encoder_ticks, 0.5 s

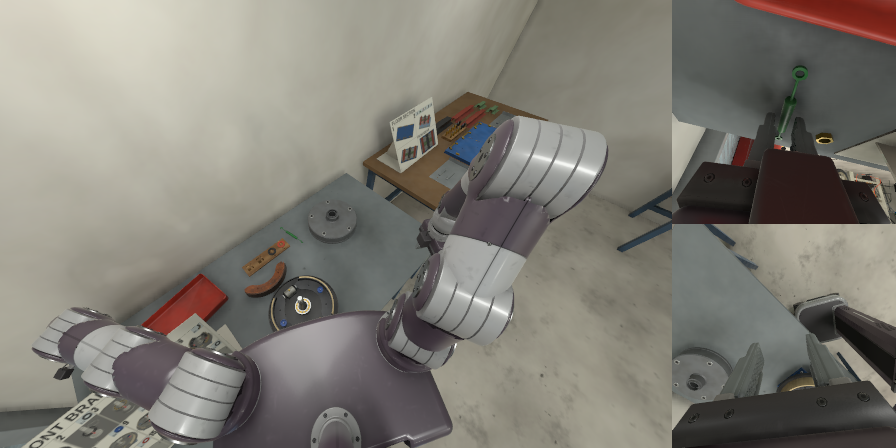R joints 40 3 22 127 0 28 -126, 262 -359 312, 0 -1 -100, -100 8 0, 54. L joints 59 97 -9 57 -50 36 -65, 249 699 22, -31 36 -88, -75 -67 -1, 23. Torso joints 907. Base. Camera 12 -17 914, 57 -15 -81, -25 -97 0
2506,2082,2298,3497,2044,2362,620,54,2720,3153,1942,2702,1477,2456,1305,23,907,0,0,2048

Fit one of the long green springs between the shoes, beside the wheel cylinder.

2507,2082,2298,3497,2044,2361,619,54,2721,3131,1946,2724,1473,2454,1309,0,907,0,0,2048
